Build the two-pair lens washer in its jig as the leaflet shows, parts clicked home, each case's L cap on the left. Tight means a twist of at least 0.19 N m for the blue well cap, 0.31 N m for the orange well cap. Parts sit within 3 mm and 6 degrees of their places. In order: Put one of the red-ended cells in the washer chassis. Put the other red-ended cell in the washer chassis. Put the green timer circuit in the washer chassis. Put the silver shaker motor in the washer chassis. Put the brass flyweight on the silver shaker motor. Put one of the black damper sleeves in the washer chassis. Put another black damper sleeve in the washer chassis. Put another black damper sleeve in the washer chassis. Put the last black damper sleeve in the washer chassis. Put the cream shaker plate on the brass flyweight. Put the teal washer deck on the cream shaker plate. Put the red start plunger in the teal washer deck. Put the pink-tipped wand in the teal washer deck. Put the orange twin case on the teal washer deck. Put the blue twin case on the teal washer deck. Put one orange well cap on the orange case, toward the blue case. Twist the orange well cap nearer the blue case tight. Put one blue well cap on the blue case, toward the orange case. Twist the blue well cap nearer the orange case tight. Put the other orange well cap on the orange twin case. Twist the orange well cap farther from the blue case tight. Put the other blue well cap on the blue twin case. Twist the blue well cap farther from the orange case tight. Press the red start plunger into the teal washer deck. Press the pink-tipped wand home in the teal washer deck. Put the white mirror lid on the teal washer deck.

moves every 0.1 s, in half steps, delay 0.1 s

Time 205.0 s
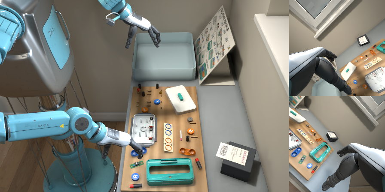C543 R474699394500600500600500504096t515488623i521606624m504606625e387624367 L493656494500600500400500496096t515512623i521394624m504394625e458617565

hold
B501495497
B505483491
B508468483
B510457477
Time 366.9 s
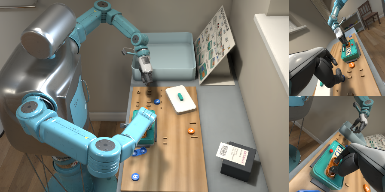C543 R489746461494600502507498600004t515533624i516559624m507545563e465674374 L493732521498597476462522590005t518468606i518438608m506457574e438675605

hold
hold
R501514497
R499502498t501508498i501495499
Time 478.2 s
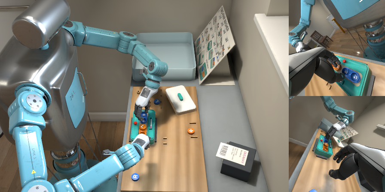C543 R488732421501597524546478586034t515522624i524571625m506571625e421683346 L490738473499600497560503580028t515475624i524432625m506431625e473693550

L498520461504524499500
L498532479503512501500
L498532494
L500524500499500498500
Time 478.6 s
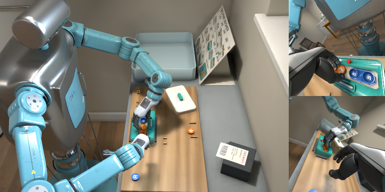C543 R488732421501597524546478586034t515522624i524571625m506571625e421683346 L489743466499600501572500570032t515477624i524429625m506429625e474693541

L500512500
hold
hold
hold
hold
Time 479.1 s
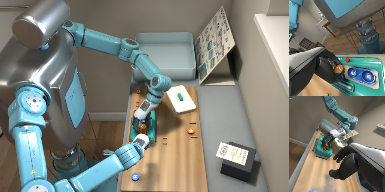C543 R488732421501597524546478586034t515522624i524571625m506571625e421683346 L489745466500600500572500570032t515477624i524430625m506429625e474694541

L503504501
Lt500498500i500502500m500502500
Lt500496500i500504500m500504500
hold
Lt500496500i500505500m500504500
Lt500501500m500499500
Li499506500
Li499506500
L504506502502500499500i499507499
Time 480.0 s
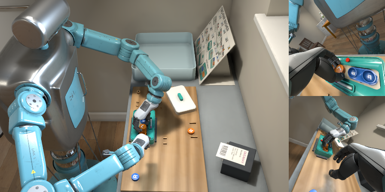C543 R488732421501597524546478586034t515522624i524571625m506571625e421683346 L489744465499600500572501570029t515476624i524432626m506431625e474694541

L504506502i500508499
Li500509499
Lt500493499i499506498m500503499
Lt502477494i497512496m499510497
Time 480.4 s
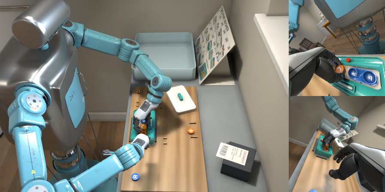C543 R488732421501597524546478586034t515522624i524571625m506571625e421683346 L489744465499600500572501569028t515476624i525435626m506431625e474694540

Lt504463485i496519492m499517493
Lt504460482i496522491m499517492
L501506502502504499500i496524491m500518492
L503504501502522499500
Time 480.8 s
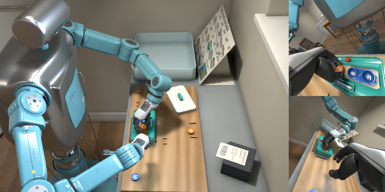C543 R488732421501597524546478586034t515522624i524571625m506571625e421683346 L489745466499600500573501569022t516472624i523435625m505434624e474694540

L503504501500540500500
L503506501499548498500
L501506502501548497500
L501506502502532499500t497462482m499516493
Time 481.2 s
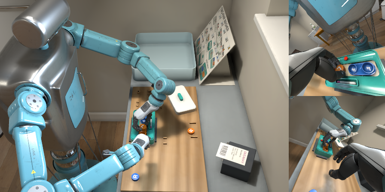C543 R488732421501597524546478586034t515522624i524571625m506571625e421683346 L489745465499600499590501543022t522472624i522434626m506436624e474692530

L502506503
hold
L502506503501502497500t495462482i499525490
hold
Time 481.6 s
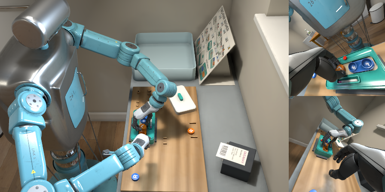C543 R488732421501597524546478586034t515522624i524571625m506571625e421683346 L489745465499600500592501538022t522472624i522434626m505436624e474691529

Lt494463482
hold
Lt493463482i496524491
L501506502502504499500
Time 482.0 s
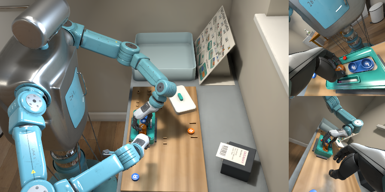C543 R488732421501597524546478586034t515522624i524571625m506571625e421683346 L489745465499600500592501538021t521471624i526435626m505436624e475691529

L501506502502516499500
L501506502502528499500t493463483i495522491
L501506502502522499500
hold
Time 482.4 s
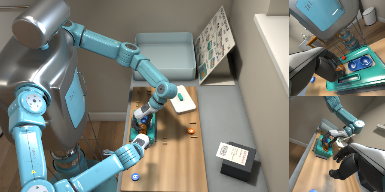C543 R488732421501597524546478586034t515522624i524571625m506571625e421683346 L489745466499600500596501526020t521471624i525435626m504436624e474690525

Lt491464483
L503506501501504497500
hold
Lt490464483
hold
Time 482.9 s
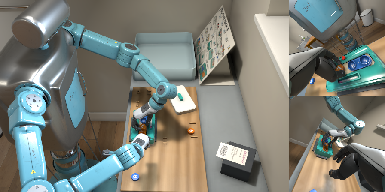C543 R488732421501597524546478586034t515522624i524571625m506571625e421683346 L489745466499600500597501526020t521471624i525435625m504436624e474690525

Lt489464483
L503506501500504500500
L503506501500514500500e503484486
L502506499501524497500t488464483
L503506498501520497500
hold
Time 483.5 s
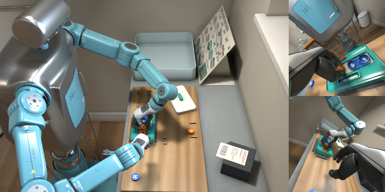C543 R488732421501597524546478586034t515522624i524571625m506571625e421683346 L489745466499600500599501517020t521471624i525435625m504436624e475688522

hold
hold
hold
L502506499499516498500t489460479i495525490m501518491
L502506499499524498500t489459479m501519491
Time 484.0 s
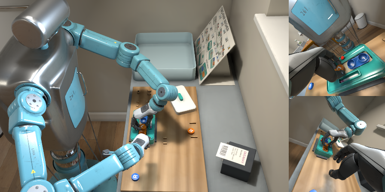C543 R488732421501597524546478586034t515522624i524571625m506571625e421683346 L489745466499600500599501515020t521471623i525435626m504436624e475687521

L502506499502520499500i496526490
Li497527489
hold
L502504499499504498500i491518493m502522489
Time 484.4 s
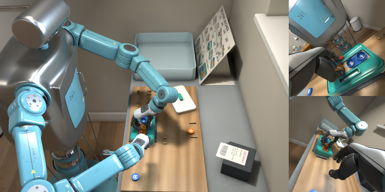C543 R488732421501597524546478586034t515522624i524571625m506571625e421683346 L489745466499600501600501505016t520469623i532442624m503434624e474687518

Li490513495m502525488
hold
L499504488t505462479i493516492m498525489
hold
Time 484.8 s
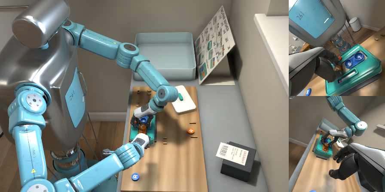C543 R488732422501597524546478586034t515522624i524571625m506571625e421683346 L489745467499600501600501505016t515467623i525443624m509430625e474687519

Lt504470486i496513494m497519493
Lt499490497i501505498m498506498
Lt492516506i503496502m500493502
Lt492518506i503497501m501490503
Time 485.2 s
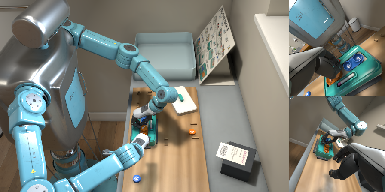C543 R488732421501597524546478586034t515522624i524571625m506571625e421683346 L489745466499600501600501503000t522452617i523444623m508439623e474687518

L502500496499496498500t492515505i501499500m501493502e504490502
L504500495499480498500t492515505i501499500m501495502e509490521
L505500497499464498500t491519505i501496500m501492501
L506500498499454498500t490524505i501495501m501491501
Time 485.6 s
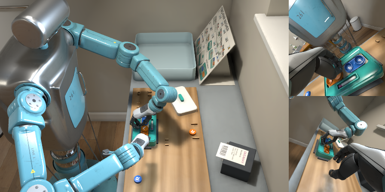C543 R488732421501597524546478586034t515522624i524571625m506571625e421683346 L488745466500600501599500513003t522455619i525442624m509432625e476686523

L505502497500454500500t488525505
L502500496500472500500t489524502i500489501m499495500
L500496500500490500500t496511501i500488501
L500488500t500505501i500486501m498497501
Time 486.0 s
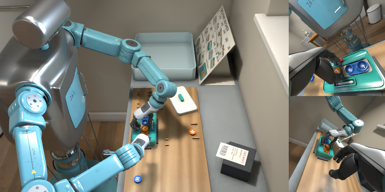C543 R488732421501597524546478586034t515522624i524571625m506571625e421683346 L489744466500600501593500537034t512478624i526435625m509423625e476688529

L503482501t502501501i498496501m497501501
L503488501t503497500i498501500m498505500
Lm499506499
L500498500i500501500m500501500
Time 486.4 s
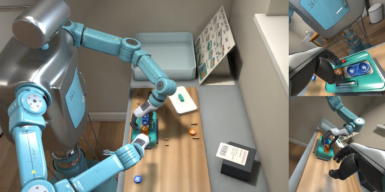C543 R488732421501597524546478586034t515522624i524571625m506571625e421683346 L489742466500600500593500537038t514480624i524428625m507425626e476687530

Lt501490498i500504499m500503499
Lt501499500i500501500m500502500
Lt501494499i500503499m500504499
Lt501488497i499507499m499508498
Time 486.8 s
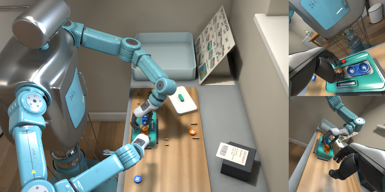C543 R488732421501597524546478586034t515522624i524571625m506571625e421683346 L489742466500600500593500537030t515474624i524430625m507428625e476686530

Lt500503501i500499501m500501501
L501500504500496500500i500497501m500498501
L502490518497484499500
L504482538494468502500e501498581
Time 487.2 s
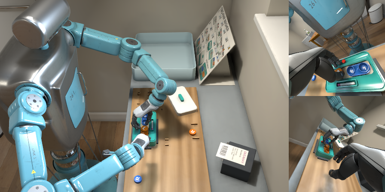C543 R488732421501597524546478586034t515522624i524571625m506571625e421683346 L489742466500600500592500540030t515475624i524430625m506430625e476687533

L506480573491444504500
L507484604489420505500
L508484620486406507500
L507484625483402511500e406498683
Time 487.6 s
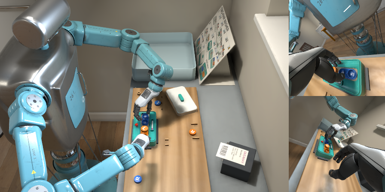C543 R488732421501597524546478586034t515522624i524571625m506571625e421683346 L491738483500600493563506577033t515477625i524429625m506429625e469688567

L507484625484402516500e390482663
R500500500 L509484621485404517500
L508486605488416515500
L506490588490432514500
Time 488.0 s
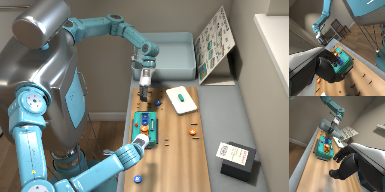C543 R488732422501597524546478586034t515522624i524571625m506571625e421683346 L492734509499598481496519598033t515477625i524429625m506429625e445683597

L504494564493452512500
L504494543496468508500
L503498522498484504500
L500500507499494503500
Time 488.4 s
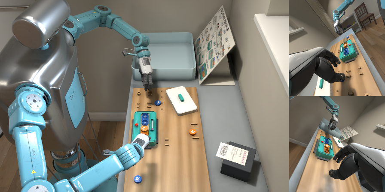C543 R488732421501597524546478586034t515522624i524571625m506571625e421683346 L493732521499597476463522590033t515477625i524429625m506429625e435679603

hold
hold
hold
R497508481493494500500t501497500i500503500m500503500 L505500489
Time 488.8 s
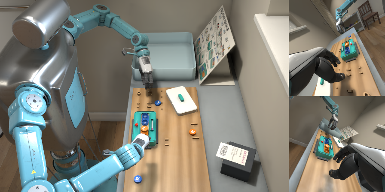C543 R488732421501597524546478586034t515522624i524571625m506571625e421683346 L493732521499597476462522590033t515477625i524429625m506429625e435679603

R495518460483486499500 L509500482500498500500
R494524444474480498500i500503500m500503500 L507500486
R493528440473478499500
R493524450476482499500
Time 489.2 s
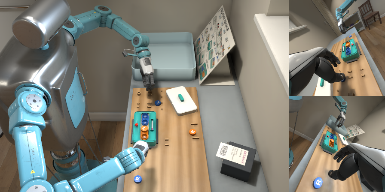C543 R487737410500600508535492593040t515519624i524574625m506574625e421682346 L494732519499597476461522589033t515477625i524429625m506429625e437680602

R496516465483488499500
R498508479491494501500
hold
hold
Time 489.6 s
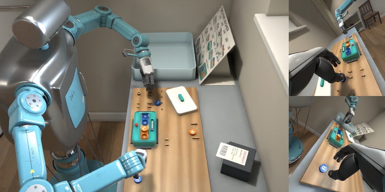C543 R486740405500600501529500596040t515519624i524574625m506574625e421682346 L494732519499597476461522590033t515477625i524429625m506429625e437680602

hold
hold
R494524502
R488550503499500498500
R487560502
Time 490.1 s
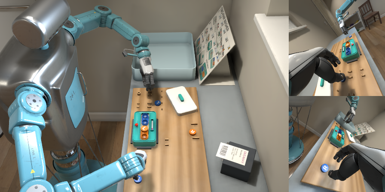C543 R485745405500600500529500596040t515519624i524574625m506574625e420683346 L494732519499597476461522589033t515477625i524429625m506429625e437680602

R491558501e501512504
R496544501
R500528500
R497516499
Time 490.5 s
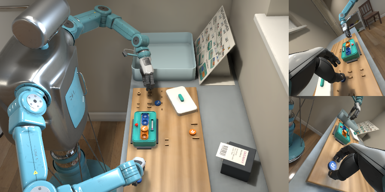C543 R484754405500600500529500596040t515519624i524574625m506574625e421686347 L494732519499597476461522589033t515477625i524429625m506429625e437680602

hold
hold
Rt500502500i500498500m500497500
Rt500504500i500496500m500495500
Ri500496500m500495500
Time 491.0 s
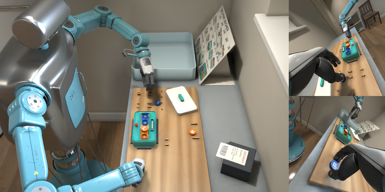C543 R483755405500600500529500596036t516521624i524572625m506572625e421686347 L494732519499597476461522590033t515477625i524429625m506429625e437680602

Rt500503500i500496500m500495500
Rt500503500i500496500m500495500
Ri500496500m500495500
Rt499503500i500496500m500495500
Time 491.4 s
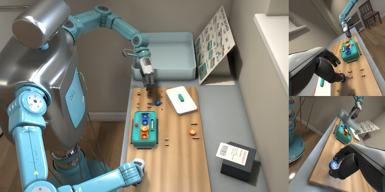C543 R483755405500600500529500596028t516524624i524567625m506566626e421686347 L494732519499597476461522590033t515477625i524429625m506429625e437680602

Rt499498500i500496500m500500499
Ri500495500m500501499
Rt500503500i500499500m500498499
Rt501510498i499499499m500495499
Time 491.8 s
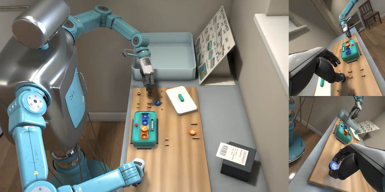C543 R483755405500600500529500596028t515522624i524564626m506566625e421686347 L494732519499597476461522590033t515477625i524429625m506429625e437680602

Rt501512498i499499499m500494499
Rt501508498m500496499
Rt501509498i500496499m500495498
Rt501510498i500495499m500494498
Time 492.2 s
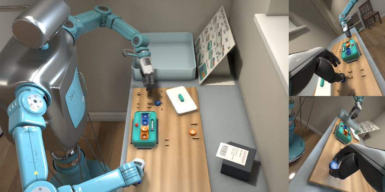C543 R483755405500600500529500596025t515525624i524565625m506565625e421686347 L494732519499597476461522590033t515477625i524429625m506429625e437680602

hold
Rt501511498
R500496500m499494498
R500478500
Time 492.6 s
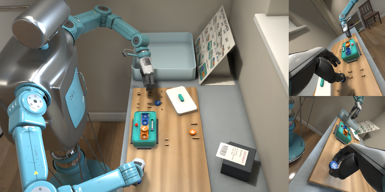C543 R483755405500600500529500596025t515525624i524565625m506565625e421686347 L494732519499597476461522590033t515477625i524429625m506429625e437680602

R502456503500498500500t501512498m500493498
R503434519500490500500i499495499
R504424543500478500500
R508446577498460501500
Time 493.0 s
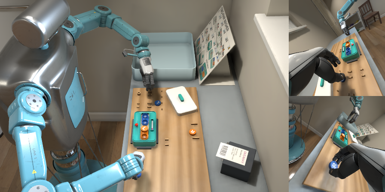C543 R484742410501600500521500598025t516525624i524565625m507565625e423683347 L494732519499597476461522590033t515477625i524429625m506429625e437680602

R511478603498446501500t501512497
R514498615501440502500t501513497i499494498m499492497e604540573 L500502500
R514500618501440502500t501514496e605532586
R512500619500440500500e602524598
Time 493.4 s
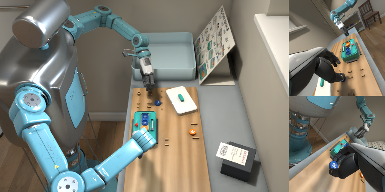C543 R487739433500600500479500598024t516525624i524565625m506564625e444691362 L494732519499597476461522590033t515477625i524429625m506429625e437680602

R511500618500440500500
R513500616500440500500
R513500616502440499500
R510500609502444499500
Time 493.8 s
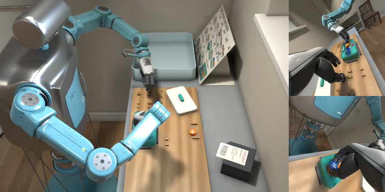C543 R489739458500600500438500579024t516525624i524565625m506564625e463694388 L494732519499597476461522590033t515477625i524429625m506429625e437680602

R508502595500450500500
R505508569499466498500
R503514541499480498500
R502510518
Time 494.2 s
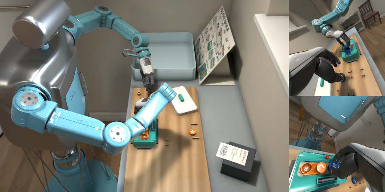C543 R491741474500600499419500559024t516525624i524565625m506564625e469692408 L494732519499597476461522590033t515477625i524429625m506429625e437680602

R501504504502498499500
hold
hold
hold
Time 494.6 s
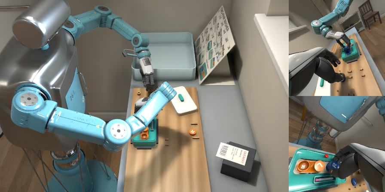C543 R491742474500600500418500558024t516525624i524565625m506564625e469692409 L494732519499597476461522590033t515477625i524429625m506429625e437680602

hold
R501504497504500499500
R499510496509500499500m500491496
R501514497507500500500
R500514500
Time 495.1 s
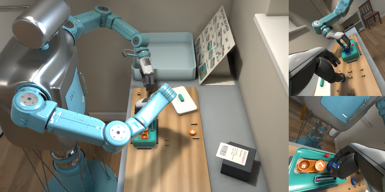C543 R491743474501600504418498558024t516525624i524565625m506564625e468694407 L494732519499597476461522590033t515477625i524429625m506429625e437680602

R500510500
R500504500
hold
hold
R500502500500534500500e491504465
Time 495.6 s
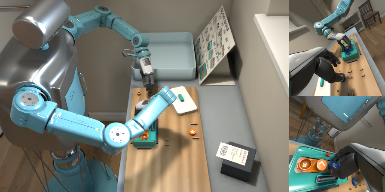C543 R491744474500600504418498558024t516525624i524565625m506564625e468695407 L494732519499597476461522589033t515477625i524429625m506429625e437680602

R501502502500568500500
R500502500500582500500
R500502500500580500500t500511498i499495499m500494498
R500500500502550499500t500504499i500499499m500498499
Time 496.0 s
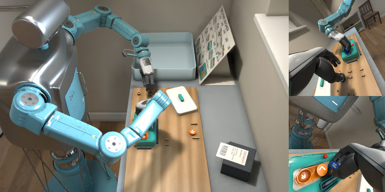C543 R491744474503600503453499588024t515525624i524565625m506564625e463698394 L494732519499597476461522589033t515477625i524429625m506429625e437680602

R502502499500518500500t501500500i500501500m500501500
R503502498496502505500t501499500i500502500m500501500
R505500497496500508500t501498500i500502500m500502500
R503502498496500505500t500497500i500502500m500502500
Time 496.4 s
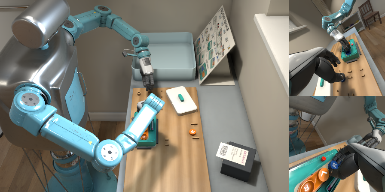C543 R491744474501600501467499594027t515524624i524567625m507566625e462698393 L494732519499597476461522589033t515477625i524429625m506429625e437680602

R502500499m500502500
R502494499t500497500i500501500
R502486499500498500500
R500482500t501497500
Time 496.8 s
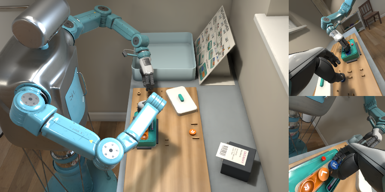C543 R491744474500600500467500594031t515522624i524569625m507568625e463697393 L494732519499597476461522590033t515477625i524429625m506429625e437680602

R501484502500492500500t500502500i499498500m500498500
R501492502500462500500t500509500i499496500m500496500
R501498502500428500500t500512500m500496500
R501500502500412500500i500496500m500495500
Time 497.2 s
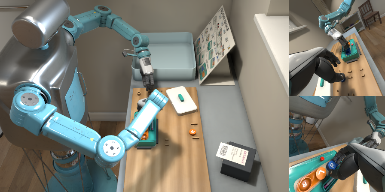C543 R492741474500600500449500586025t515526624i524566625m507566625e466695400 L494732519499597476461522590033t515477625i524429625m506429625e437680602

R498500501500410500500t500503500i500496500m500496500
R498500501500410500500i500498500m500499500e523464588
R500500500500416500500t500502499m500499499
R503504501499446498500t499500500i500499500m500499500
